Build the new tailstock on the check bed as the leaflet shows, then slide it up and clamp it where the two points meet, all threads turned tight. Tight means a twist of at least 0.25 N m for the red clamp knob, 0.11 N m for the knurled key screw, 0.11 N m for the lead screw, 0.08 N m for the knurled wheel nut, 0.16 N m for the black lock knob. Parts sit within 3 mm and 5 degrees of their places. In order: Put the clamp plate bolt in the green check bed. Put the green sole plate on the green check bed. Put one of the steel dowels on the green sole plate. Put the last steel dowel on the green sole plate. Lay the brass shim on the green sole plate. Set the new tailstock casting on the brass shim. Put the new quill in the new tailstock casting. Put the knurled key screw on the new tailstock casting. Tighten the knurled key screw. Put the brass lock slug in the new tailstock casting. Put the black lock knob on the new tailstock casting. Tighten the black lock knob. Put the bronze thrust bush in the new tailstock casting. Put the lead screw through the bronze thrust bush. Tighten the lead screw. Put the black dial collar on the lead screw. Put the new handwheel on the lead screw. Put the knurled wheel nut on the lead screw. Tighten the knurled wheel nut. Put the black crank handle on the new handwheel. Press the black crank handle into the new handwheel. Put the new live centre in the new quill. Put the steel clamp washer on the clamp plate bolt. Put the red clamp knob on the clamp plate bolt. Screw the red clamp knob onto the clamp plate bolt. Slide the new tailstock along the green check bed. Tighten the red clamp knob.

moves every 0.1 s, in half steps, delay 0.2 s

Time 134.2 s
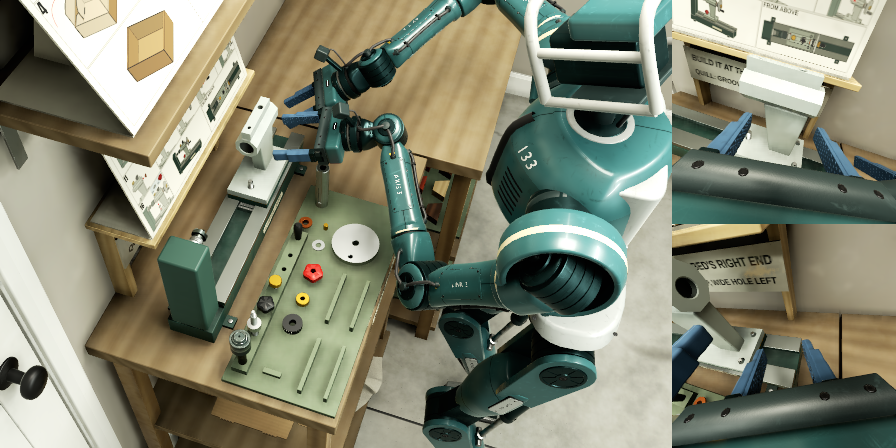C553 R485800548418558495494500600050e588742592 L485783519405525516517500599086e551793440

L508494405500526500500
L502498401500526500500
R504500500 L499500400501522502500
R525500502502508504500 L496502399501520502500
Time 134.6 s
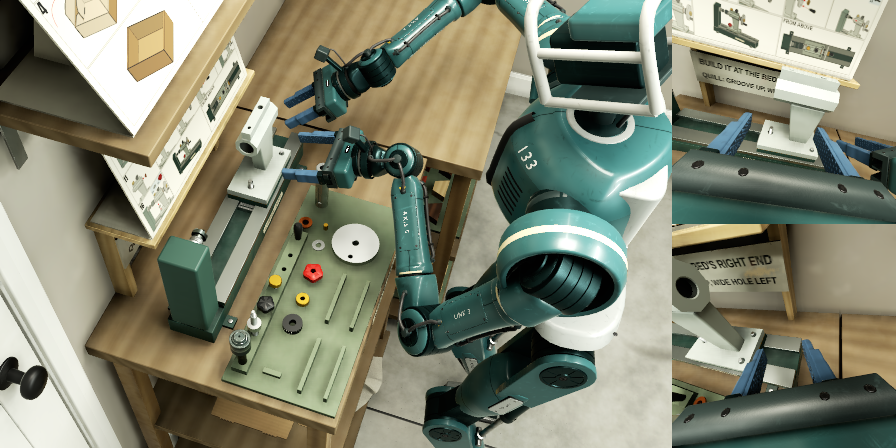C553 R485800548418558495494500600050e588742592 L491780502410527533534500594086e550800418

R549502507501516506500 L496500399500518500500
R570502510502524510500 L499500400498516501500
R587502509503530512500 L499502400498516501500
R591506503502532514500 L496502399501516502500
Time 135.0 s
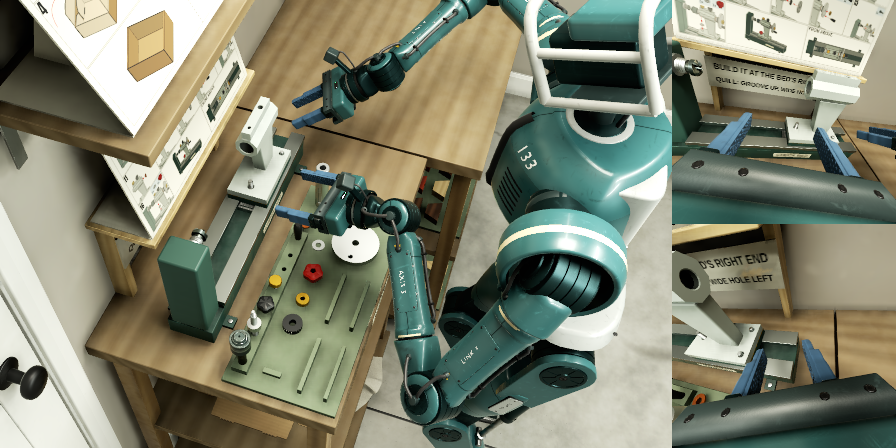C553 R491800549417556500500499600050e592744593 L491780480416527548549499587086e551798387

R590514495503532516500e520526500 L496502399501514502500
R585522484506532517500 L496502399500514500500
R577528476506528519500 L496502403500514500500
R565530473506524519500 L497502416498512501500
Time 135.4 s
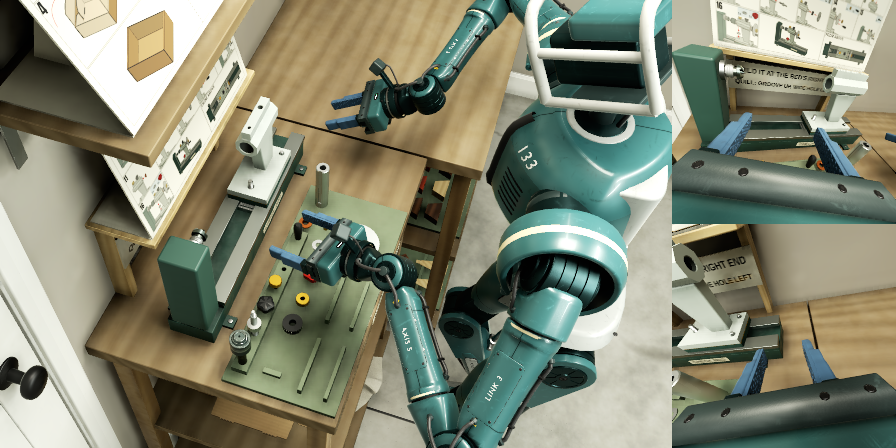C553 R511802549414547521523498597050e601749594 L490781457422526557559500581086e557782356

R555526475507520515500 L499502428498510501500
R547524479506518513500 L497502435501510502500
R541522479505516511500 L498502446500508500500
R534518483504514509500 L499502459500506500500
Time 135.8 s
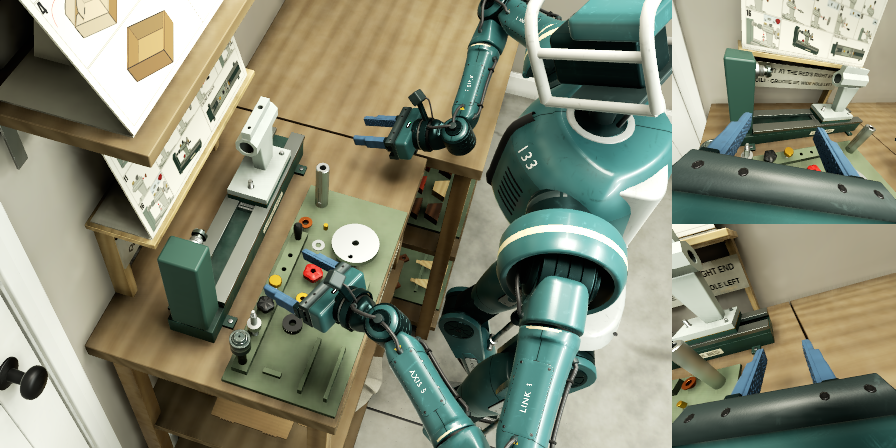C553 R526807544414534539541498591050e597762589 L490781438428527564566499575086e566757338

R524512489503510507500 L499502468500506500500
R513506494 L501502482
hold
hold
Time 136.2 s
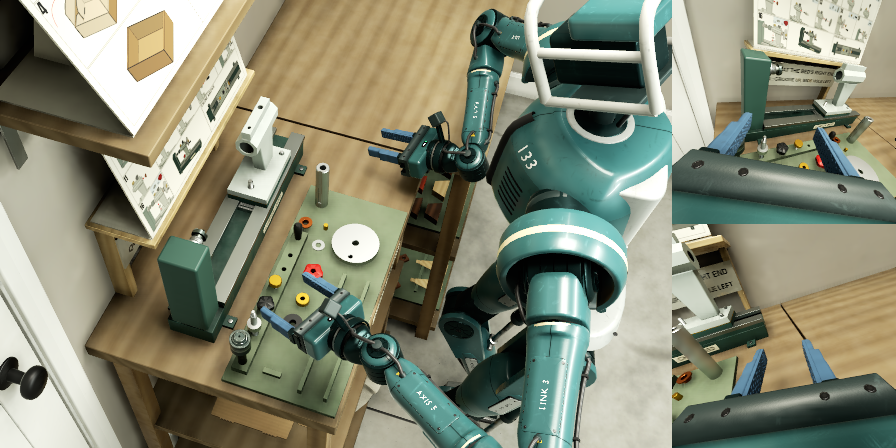C553 R534811540416526549550499587050e594772583 L490782428432526568571499571086e572747333

hold
hold
R498500501
R496502502
R496502502
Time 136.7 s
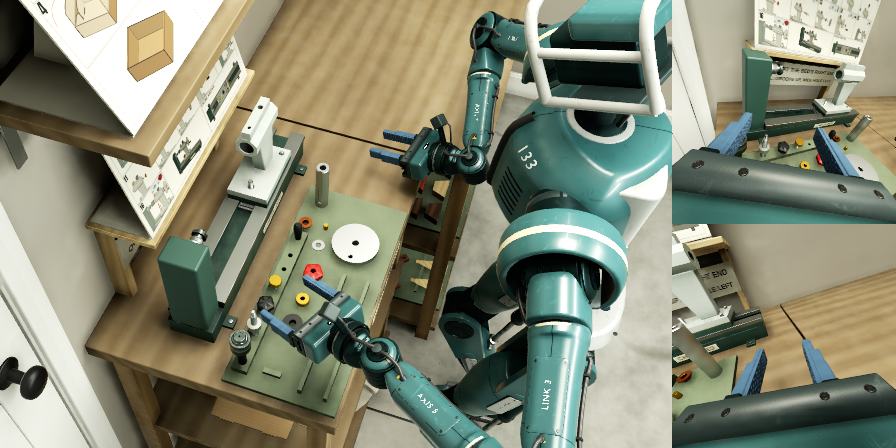C553 R534811540417525549550499586050e594773583 L490782427432526568571499571086e573747333

hold
hold
B500500501
B501505508
B503513522
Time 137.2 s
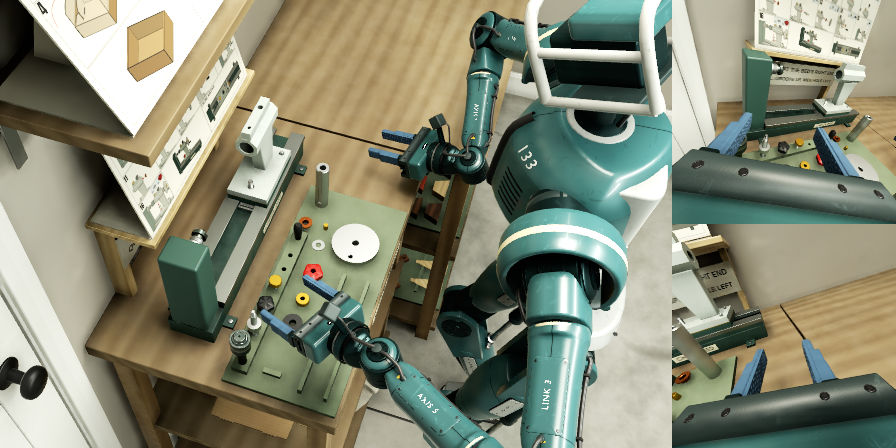C553 R533812540417525549550499586050e594773583 L490782427432526568571499571086e573747333

R498500496 B505520537
L498502495500500500500 B506525547
B506527549
B506524543
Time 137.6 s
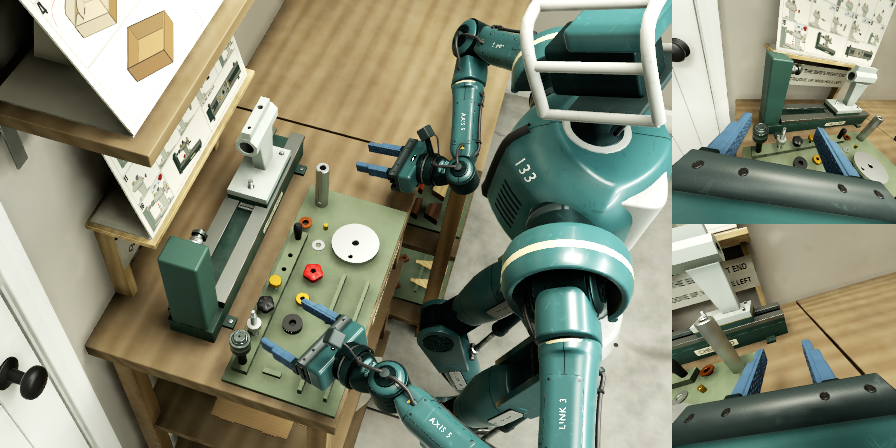C553 R524812527413525542543499590050e584773577 L490782411426526562564499576086e579747326

B504517530
B502508514
hold
hold
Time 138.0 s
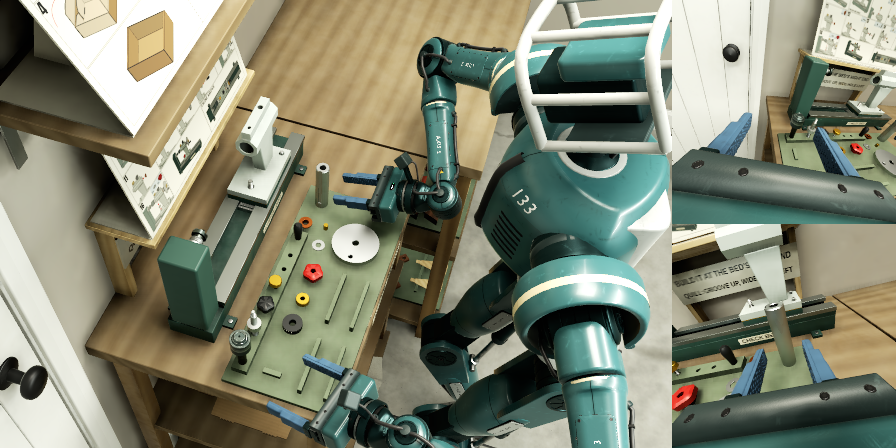C553 R513812508409525532532499595050e565773563 L492782388420526554555499583086e592747313

hold
hold
L500500500
hold
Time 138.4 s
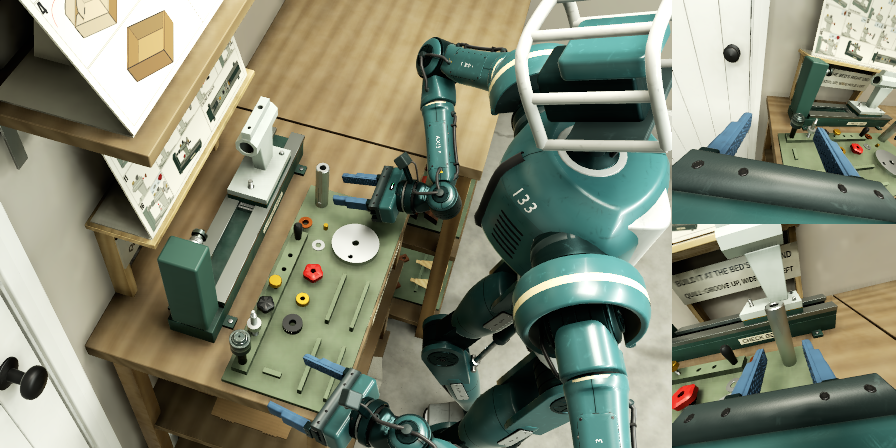C553 R513812508409525532533499595050e564773562 L492782389420527553555499583086e592747313

hold
R493502503
R485506505
R479508507498500501500
R475508509
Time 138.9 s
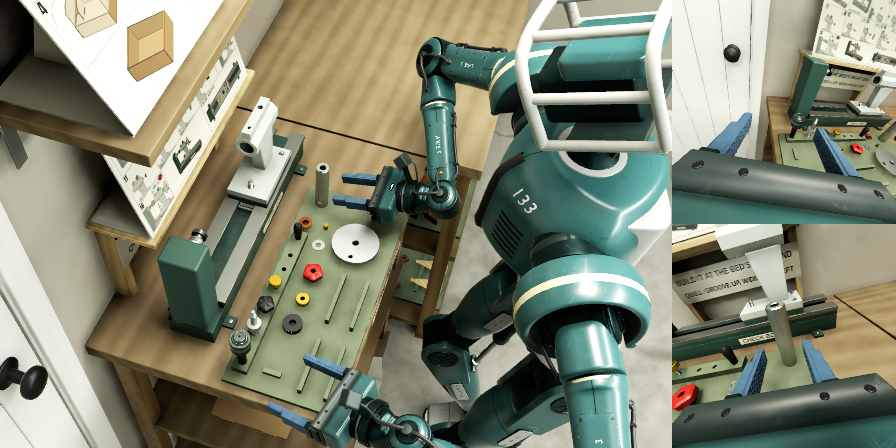C553 R513812508409525532532499595050e564773562 L492782389420527553555499583086e592747313

R474508510
R475510509
R477510508
R477508508
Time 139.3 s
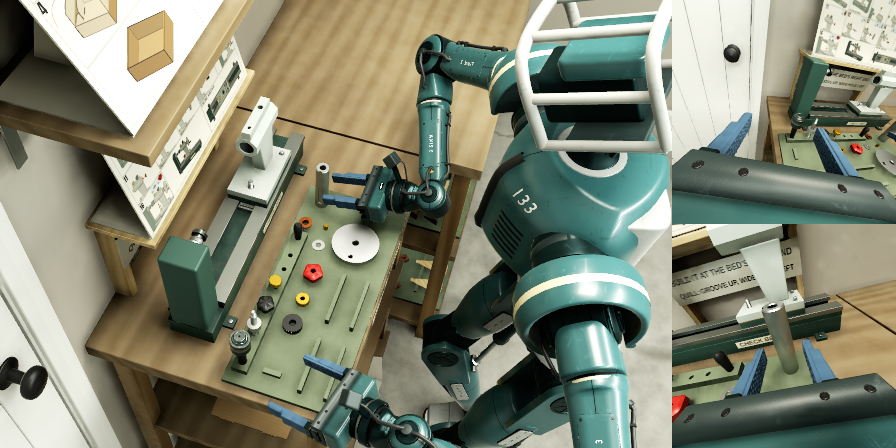C553 R507814510409525531532500595050e564771563 L492782389420527553555499583086e592747313

R481508506
R487506506
hold
R498500501
